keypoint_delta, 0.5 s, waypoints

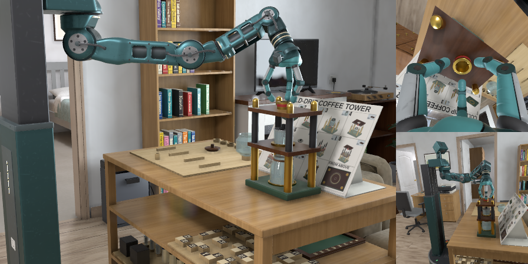R 262 159 1481, 0 100 0, -57 0 82, 56, tips 0 -36 152, 31 18 152, -31 18 152. Base. Camera 1273, 0 18 98, 100 1 0

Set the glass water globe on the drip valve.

R502479608547499481455499517t500475500i520512500m479512500 B500500500
